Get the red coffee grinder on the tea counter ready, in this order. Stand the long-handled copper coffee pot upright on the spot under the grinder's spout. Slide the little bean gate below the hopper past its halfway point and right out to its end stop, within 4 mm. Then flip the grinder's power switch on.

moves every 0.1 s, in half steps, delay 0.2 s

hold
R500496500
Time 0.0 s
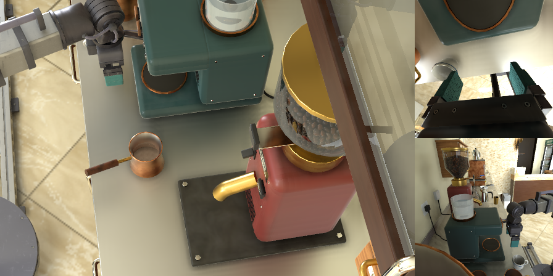C563 R462836467500600500518500402094e439787455

R500484500e500484500
R500476500e500476500
R500476500e500476500
hold
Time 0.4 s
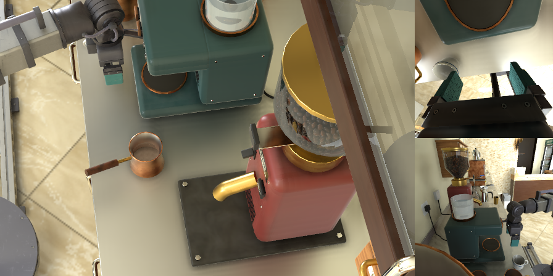C563 R462834467500600500518500402094e439786455

hold
hold
R500500489501498498462
R500500477503498497500
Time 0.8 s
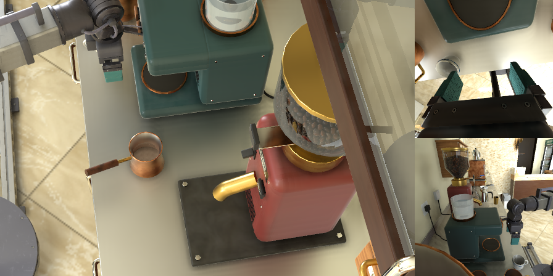C563 R462832467500600500518500402094e439783455

R502500456507496494500
R502500437509492493500
R503498418511490489500
R503498407513490488500
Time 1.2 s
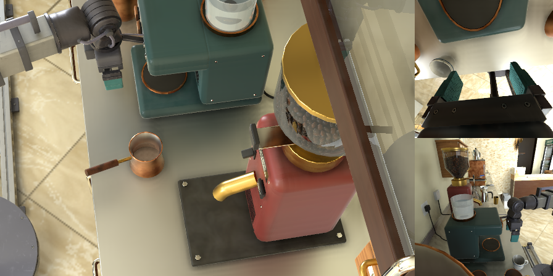C563 R462832460503600504520503402090e438783450

R502496403513488488500
R502494403511488487500
R502494403511488487500
R502494403513488488500
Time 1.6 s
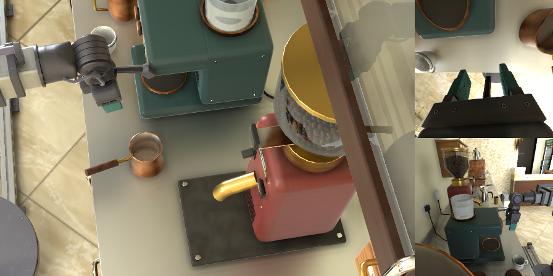C563 R463831441510599514529510405056e434783431

R503492401514490486500
R502492404511490487500
R502492411511490489500
R502492426508492490500
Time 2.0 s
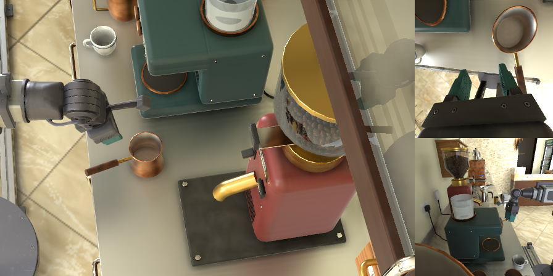C563 R463830421518595525538517409056e430783412

R503494448505494491500
R502496467504496495500
R502498484
R500500494
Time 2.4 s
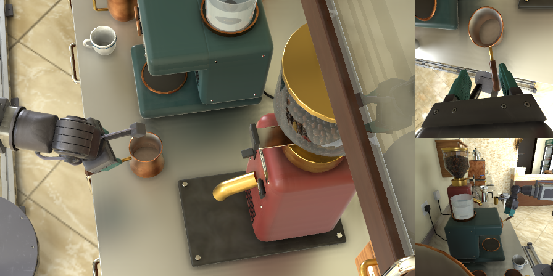C563 R464828407522592532544520412056e428783397

hold
hold
hold
R500504500
R500518500e500518500
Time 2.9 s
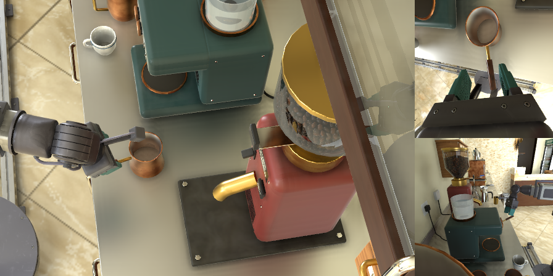C563 R464828406522592532544520413056e428783395

R500536500e502534501
R502550501e502546501
R500556500e503548503
R500554500e501546503
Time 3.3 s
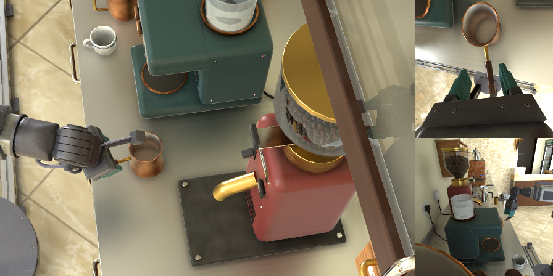C563 R464833406522592532544520413056e428787395

R500548500e500546500
R500534500e499536497
hold
hold
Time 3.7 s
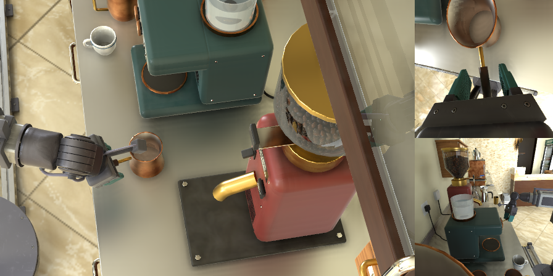C563 R464843406522592532544520413056e428797395

hold
hold
R500500500500500500460
R500500500500500500460
R500500500500500500460
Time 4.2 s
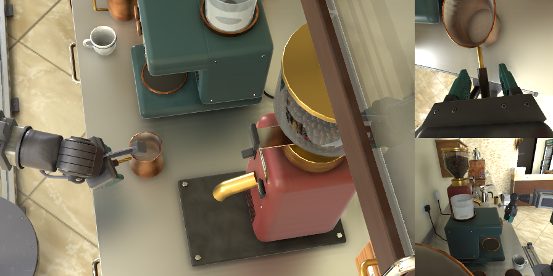C563 R464844406522592532544520413056e428799395

hold
R500500500500500500460
R500500500500500500460
hold
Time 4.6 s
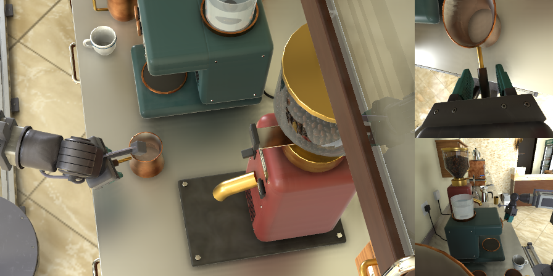C563 R464844406522592532544520413041e428799395

hold
hold
hold
hold
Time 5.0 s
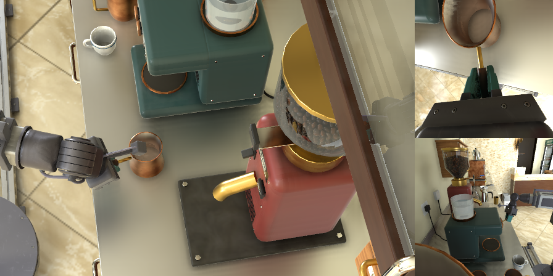C563 R464844406522592532544520413016e428799395

hold
R500496500
R500486500e500486500
R500470500e500470500
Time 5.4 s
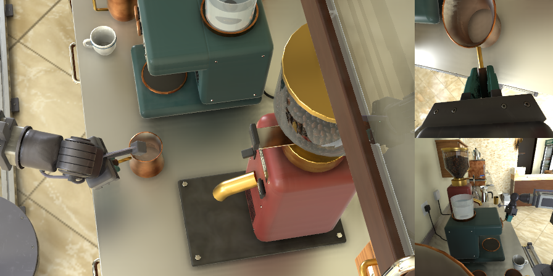C563 R464844406522592532544520413015e428799395

R500458500e498460499
R500458500e498460499
R500472500e500474500
hold
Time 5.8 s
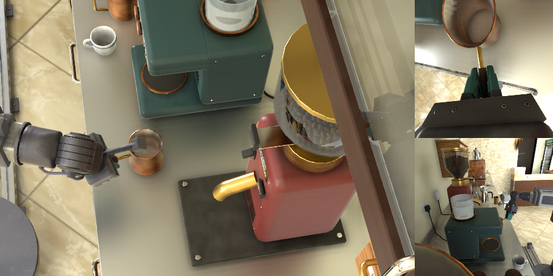C563 R464839406522592532544520413015e428794395

hold
R500502500501500498500
hold
hold
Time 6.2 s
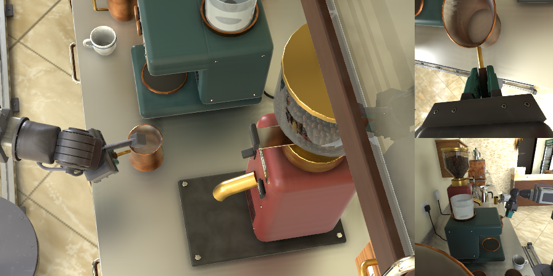C563 R464835406522592532544520413015e428790395

R507498494500504500500
R515498489500508500500
R529498479501516498500
R542500469501522498500
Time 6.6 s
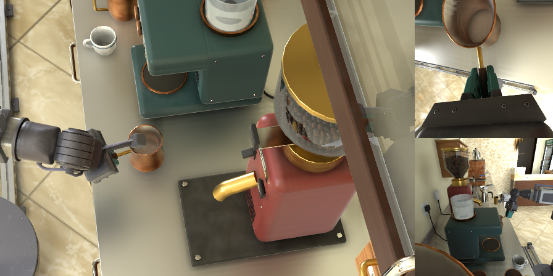C563 R464835406522592532544520412015e428790395

R552500460501530498500
R557500455501534498500
R561500452501536498500
R563500451500536500500
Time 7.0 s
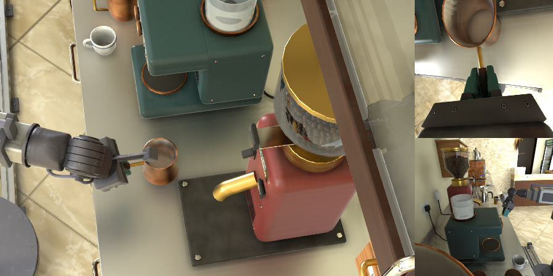C563 R472835400527592528529520406015e434790391

R563500453500534500500
R561498457501532498500
R558500464501528498500
R555500474501522498500
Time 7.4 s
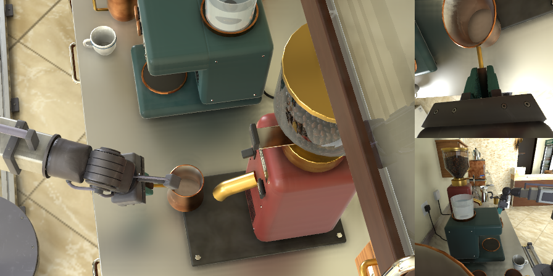C563 R485835390533592520505520402015e445790386

R550500487499512497500
R539498498499506497500
R527498502
R516498502
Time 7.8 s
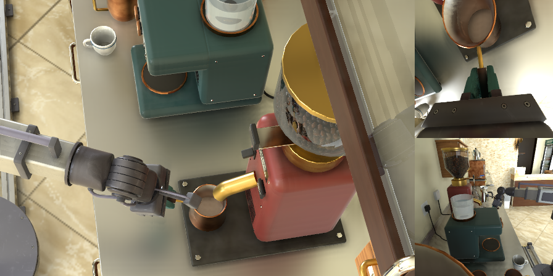C563 R497835384536592515489520403015e455790383

R508498501
hold
hold
hold
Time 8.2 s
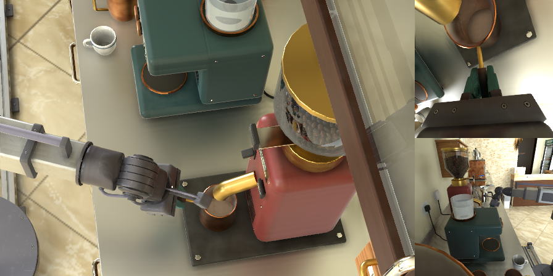C563 R501835384537592514488520403015e458790383

R500504500
R500516500e500516500
R500526500e500528500
R500528500e500528500
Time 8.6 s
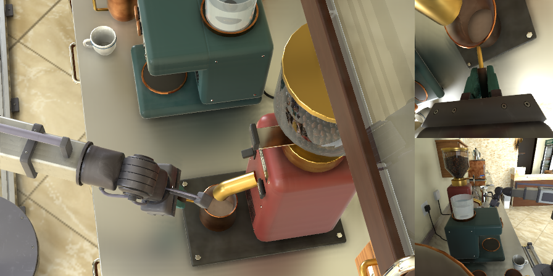C563 R501835384537592514488520403015e458791383

R500518500e500518500
hold
hold
hold
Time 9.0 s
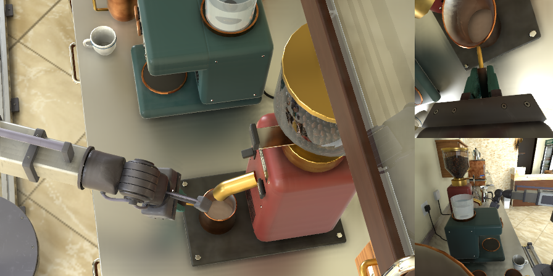C563 R501840384537592514488520403015e458796383

hold
R500500500499500502540
R500500500499500502540
R500500500499500502540
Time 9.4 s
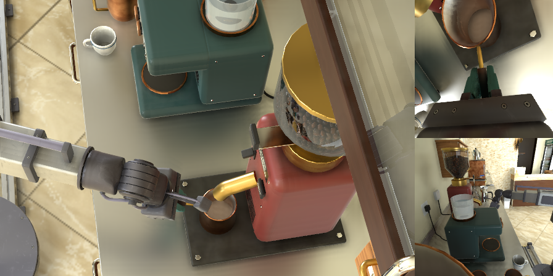C563 R501840384537592514488520403015e458796383

R498500499500500500540
R500500500500500500540
R500500500500500500536
hold
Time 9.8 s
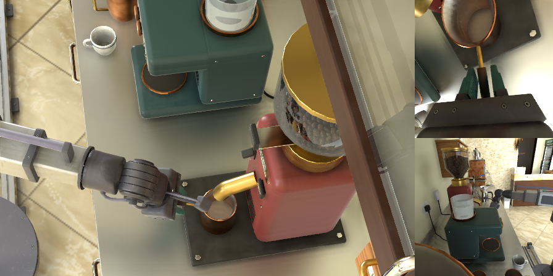C563 R501840384537592514488520403032e459796383

hold
hold
hold
hold
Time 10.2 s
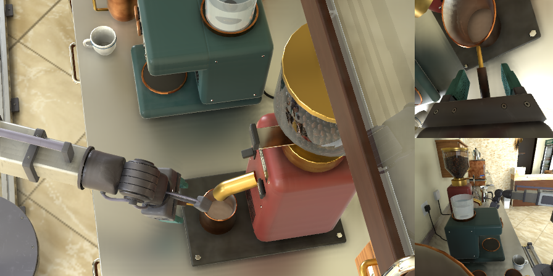C563 R501840384537592514488520403064e459796383

hold
hold
R500494500
R500486500e500486500
R500476500e500474500
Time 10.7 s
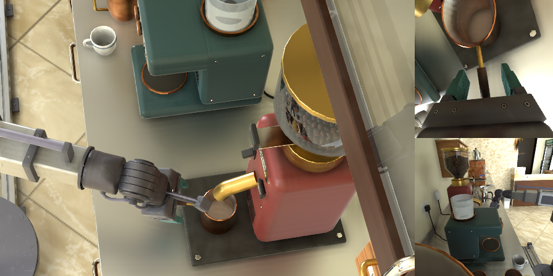C563 R501840384537592514488520403064e459796383

R500466500e500466500
R500458500e500458500
R500450500e498456499
R500444500e496454499
